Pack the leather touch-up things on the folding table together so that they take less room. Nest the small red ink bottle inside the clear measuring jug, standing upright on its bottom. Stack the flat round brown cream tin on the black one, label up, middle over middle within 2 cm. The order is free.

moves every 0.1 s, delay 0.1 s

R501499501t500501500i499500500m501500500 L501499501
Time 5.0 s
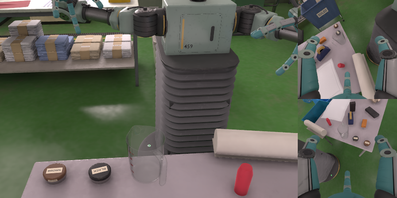C531 R444559477540566437411544491142t500418647i571541647m429541647e412571561 L582568430422562506499489599142t500582647i571459647m429459647e660581465

R506501497501500501500t500509500i492496500m508496500
R515505492502500502500t500512500i490494500m510494500
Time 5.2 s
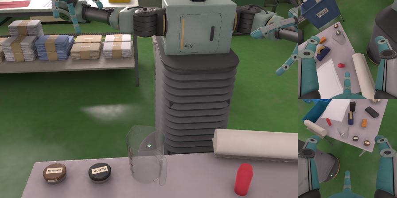C531 R444559477540566437411544491142t500419647i570541647m430541647e412571561 L582568430422562506499489599142t500582647i571459647m429459647e660581465

R528511483504499503500t500511500i491494500m509494500
R539516474505498504500t500508499i491495499m509495499
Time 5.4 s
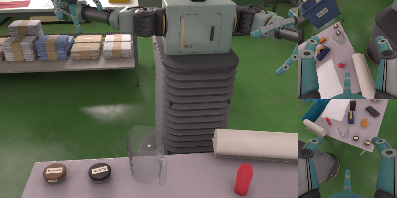C531 R448561474539568438410543491124t500430647i561535647m439535647e411571558 L582568430422562506499489599142t500582647i571459647m429459647e660581465

R548521468506498505500t500506500i491495500m509495500
R552523465507498506500t500505500i491495500m509495500e488501420
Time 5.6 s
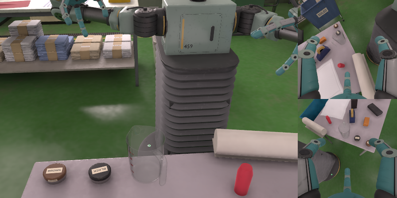C531 R455565469537572441409541492113t500434647i555532647m445532647e409569550 L582568430422562506499489599142t500582647i571459647m429459647e660581465

R551523466507498506500t500506500i490494500m510494500
R547521469507498504500t500507500i490494500m510494500e502527382
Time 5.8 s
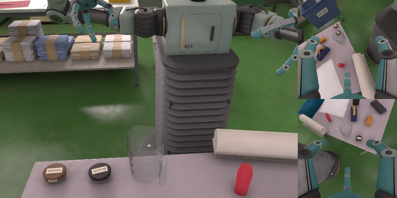C531 R462568465536575444408538492106t500436647i551530647m449530647e408569543 L582568430422562506499489599142t500582647i571459647m429459647e660581465

R543520471506499503500t500508500i490494500m510494500e513528387
R545520470506499504500t500508500i490494500m510494500
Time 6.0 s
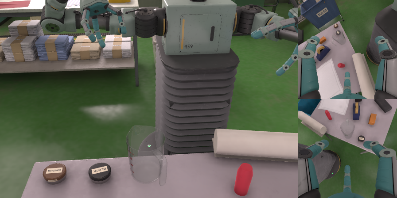C531 R469572459534578448407536493093t500441647i545526647m455526647e407573524 L582568430422562506499489599142t500582647i571459647m429459647e660581465

R550521468506498506500t500508500i490494500m510494500
R554523466507498506500t500508500i490494500m510494500
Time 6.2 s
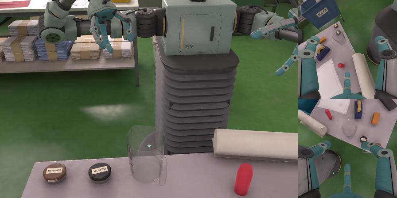C531 R476576454533581451406534494080t500446647i539523647m461523647e410577506 L582568430422562506499489599142t500582647i571459647m429459647e660581465

R555525465507498506500t500508500i489494500m511494500
R554526464508498506500t500511500i491495500m509495500
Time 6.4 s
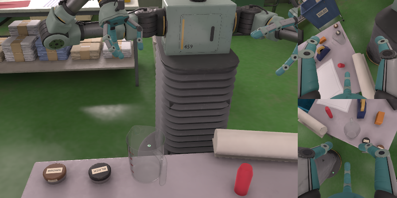C531 R485580448530584455405531494068t500451647i534519647m466519647e416578491 L582568430422562506499489599142t500582647i571459647m429459647e660581465

R554526464508498506500t500512500i495497500m505497500
R554526464507498506500t500512500i497498500m503498500
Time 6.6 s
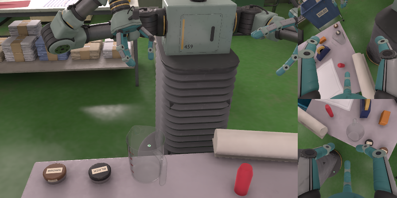C531 R494585442528587459404528494055t500458647i528516647m472516647e423577480 L582568430422562506499489599142t500582647i571459647m429459647e660581465

R554527465507498506500t500504500i496498499m504498499
R553527465507498506500t500512496i482490493m518490493
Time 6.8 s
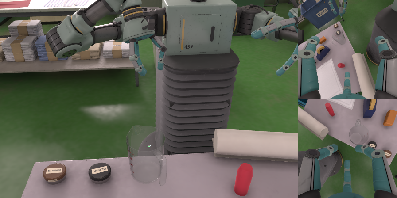C531 R503590436525590464403525494048t500465647i526515647m474515647e431577470 L582568430422562506499489599142t500582647i571459647m429459647e660581465

R553528465507498506500t500505500i499500500m501500500e553506457
R552528464507498505500t500512496i489494495m511494495
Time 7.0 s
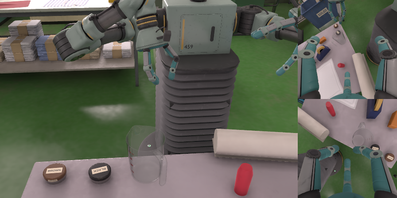C531 R514596428521593469402520494029t500472645i517510644m483510644e443577458 L582568430422562506499489599142t500582647i571459647m429459647e660581465

R552529464507498505500t500499502i509505503m491505503
R552529464507498505500e553500471 Le499500499
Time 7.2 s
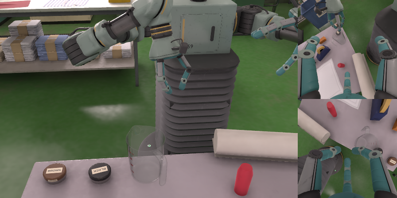C531 R523601422519595474402518494027t500475644i517510644m483510644e453578452 L582568430422562506499489599142t500582647i571459647m429459647e660581465

R552529465507498506500e557500473
R552529465507498506500e559500477
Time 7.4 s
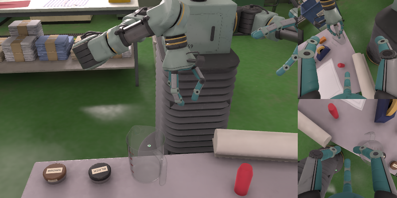C531 R530605418516596477401515494039t500472646i523514646m477514646e457579450 L582568430422562506499489599142t500582647i571459647m429459647e660581465

R551530465507498506500e563504479
R551531465507498505500
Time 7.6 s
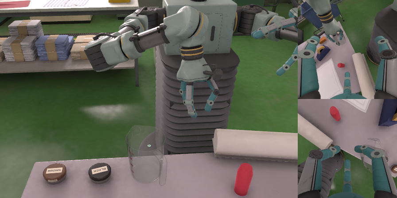C531 R539610412513597482401512493042t500471647i525515647m475515647e467578446 L582568430422562506499489599142t500582647i571459647m429459647e660581465

R550531466507498505500
R549531466507498505500
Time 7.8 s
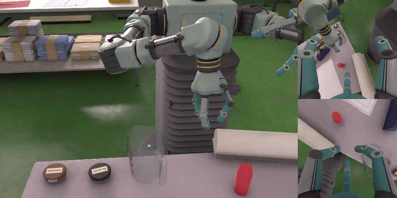C531 R549617405509599488401508492043t500471647i526515647m474515647e483579441 L583568430422562506499489599142t500582647i571459647m429459647e660581465

R548530467507498505500
R544528469506498505500
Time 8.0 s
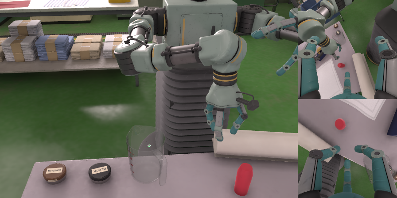C531 R556621400506599491401506492043t500471647i526515647m474515647e489579440 L583568430422562506499489599142t500582647i571459647m429459647e660581465

R539525473505499504500
R531520479504499503500
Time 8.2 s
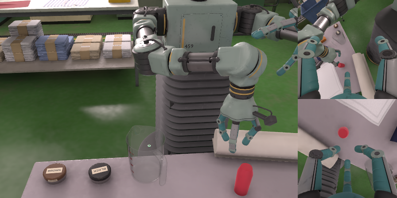C531 R565627394502600496400502491043t500471647i526515647m474515647e509579441 L583568430422562506499489599142t500582647i571459647m429459647e660581465

R523515484503499502500
R513509491
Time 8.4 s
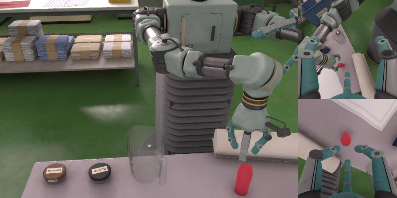C531 R569630391501600498400501490043t500471647i526515647m474515647e515578442 L583568430422562506499489599142t500582647i571459647m429459647e660581465

hold
R500500500
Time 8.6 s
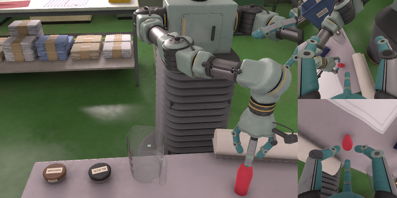C531 R571632390500600499401500490043t500471647i526515647m474515647e524578444 L583568430422562506499489599142t500582647i571459647m429459647e660581465

hold
R499499502500500500500
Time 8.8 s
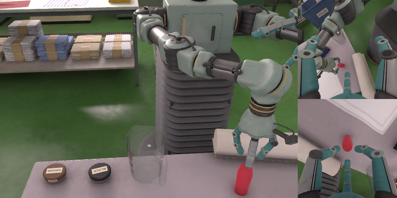C531 R571632389500600499401500490043t500471647i526515647m474515647e525578444 L583568430422562506499489599142t500582647i571459647m429459647e660581465

hold
hold
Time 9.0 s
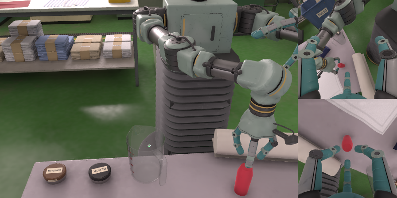C531 R571632389500600499401500490043t500471647i526515647m474515647e526578444 L583568430422562506499489599142t500582647i571459647m429459647e660581465

hold
hold
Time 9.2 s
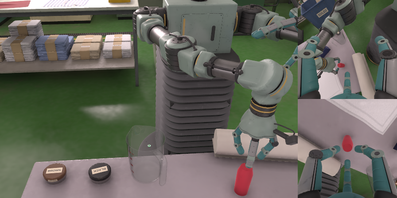C531 R572632389500600499401500490043t500471647i526515647m474515647e526578444 L583568430422562506499489599142t500582647i571459647m429459647e660581465

R497506502
R497514503
R497522503
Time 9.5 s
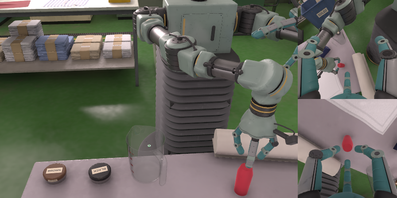C531 R571633389500600499401500490043t500471647i526515647m474515647e526579444 L583568430422562506499489599142t500582647i571459647m429459647e660581465

R498523503
R498520502
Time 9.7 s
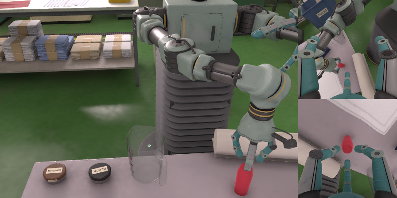C531 R571636389500600499401500490043t500471647i526515647m474515647e525580444 L583568430422562506499489599142t500582647i571459647m429459647e660581465

R498514502t500505500i496498500m504498500
R498508502t500506500i496497500m504497500
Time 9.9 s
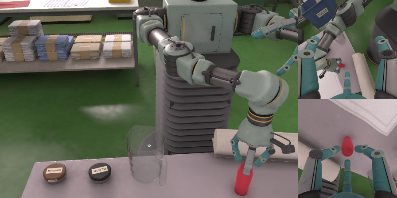C531 R571640390500600499401500490043t500471647i526515647m474515647e525583444 L583568430422562506499489599142t500582647i571459647m429459647e660581465

R499505502t500506500i496497500m504497500
Rt500506500i496497500m504497500
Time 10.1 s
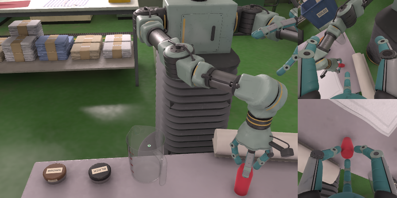C531 R571642389500600499401500490037t500475647i523514647m477514647e525584444 L583568430422562506499489599142t500582647i571459647m429459647e660581465

Rt500503500i495498500m501500500
Rt500500499i495498500
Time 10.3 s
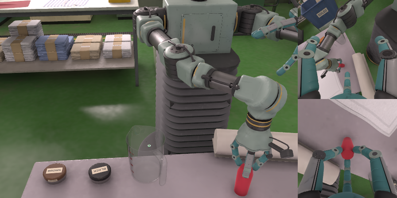C531 R571643389500600499401500490032t500478647i521512647m478513647e526584444 L583568430422562506499489599142t500582647i571459647m429459647e660581465

Rt500505498i495497498m506496498
Rt500509496i491494495m512493495
Rt500513495i487492493m516491493
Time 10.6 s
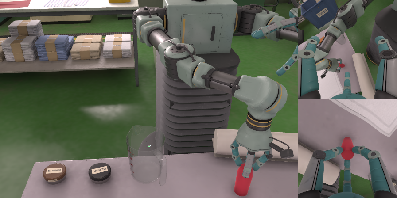C531 R571643389500600499401500490030t500478647i520511647m478513647e526584444 L583568430422562506499489599142t500582647i571459647m429459647e660581465

Rt500509497i491495495m511493495
Rt500508497i491495496
R497494504
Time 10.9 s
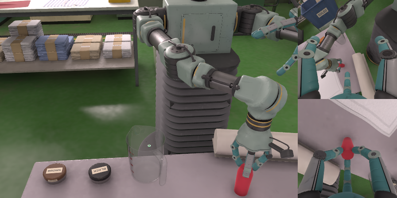C531 R571643389500600499401500490029t500479646i520511646m479512647e526584444 L583568430422562506499489599142t500582647i571459647m429459647e660581465

R495484506
R490471509e481491495
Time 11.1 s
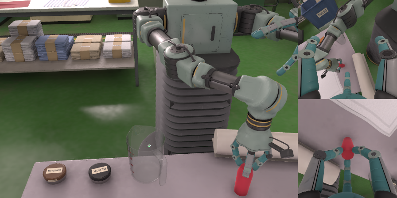C531 R571642390500600499401500490029t500479646i520511646m479512647e525584444 L583568430422562506499489599142t500582647i571459647m429459647e660581465

R483457513
R475450517
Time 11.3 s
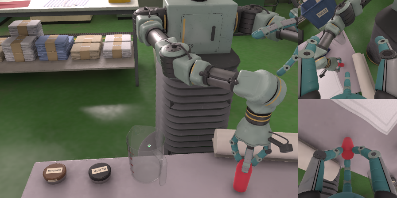C531 R569636391500600499401500490029t500479646i520511646m479512647e519582442 L583568430422562506499489599142t500582647i571459647m429459647e660581465

R466447519t500510496i489494494m512492494
R459450520t500511496i487493494m514491494
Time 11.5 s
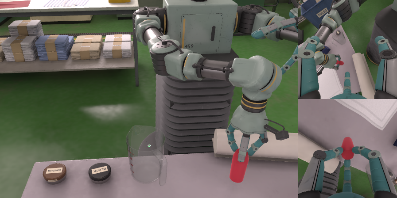C531 R566629393500600499401500490029t500479646i520511646m479512647e515580442 L583568430422562506499489599142t500582647i571459647m429459647e660581465

R453455520t500511495m514491493
R449459520
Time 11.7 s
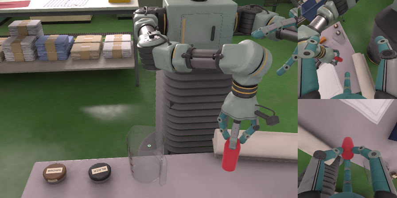C531 R559621396500600499401500490029t500479647i519511646m479512647e506575440 L583568430422562506499489599142t500582647i571459647m429459647e660581465

R446464520501501500500
R444467519e446486508
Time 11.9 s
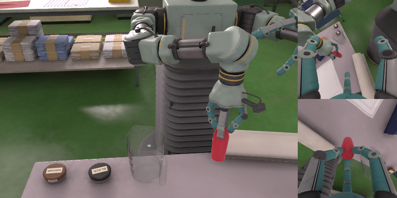C531 R548613400500600499401500490029t500479646i519511646m479512647e491569441 L583568430422562506499489599142t500582647i571459647m429459647e660581465

R442471518501502500500
R440475517
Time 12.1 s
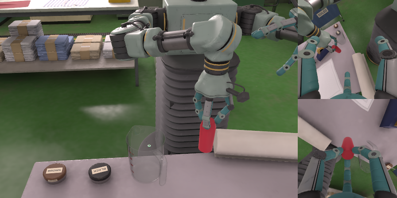C531 R541609402500600499400500490029t500479646i519511646m479512647e486568442 L583568430422562506499489599142t500582647i571459647m429459647e660581465

R438479517501502500500
R437484516
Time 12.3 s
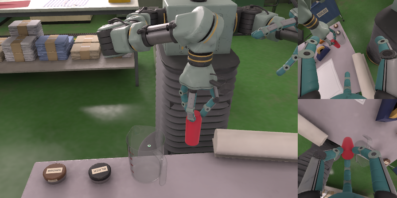C531 R531605405501600499400500492029t500479646i519511646m479512647e477566444 L583568430422562506499489599142t500582647i571459647m429459647e660581465

R436488515501502500500
R440493512
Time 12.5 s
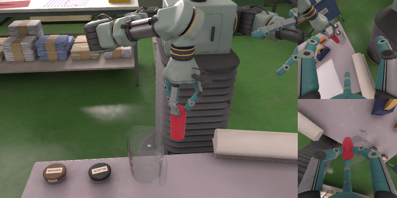C531 R518602408501600499400501493029t500479646i519511646m479512647e463564449 L582568430422562506499489599142t500582647i571459647m429459647e660581465

R446497510e461503519
R456500507500501501500
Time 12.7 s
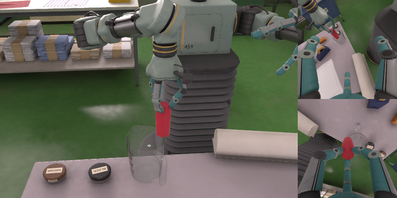C531 R510602409501600500400501493029t500479646i519511646m479512647e459563451 L582568430422562506499489599142t500582647i571459647m429459647e660581465

R466502505
R478501503
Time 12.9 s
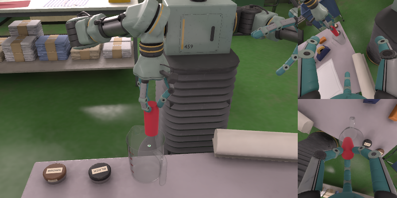C531 R501602410500600500400500494029t500479646i519511646m479512647e450565455 L582568430422562506499489599142t500582647i571459647m429459647e660581465

R489500502
hold
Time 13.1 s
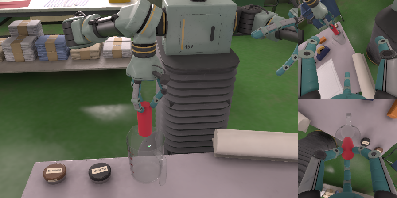C531 R498603411500600500400500494029t500479646i519511646m479512647e448565456 L582568430422562506499489599142t500582647i571459647m429459647e660581465

R500499501
hold
hold
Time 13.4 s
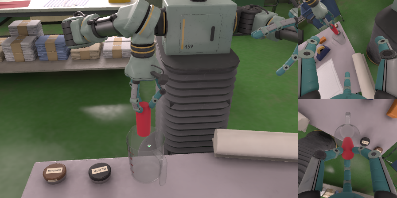C531 R498603411500600500400500494029t500479646i519511646m479512647e448565456 L582568430422562506499489599142t500582647i571459647m429459647e660581465

hold
hold
R501497502
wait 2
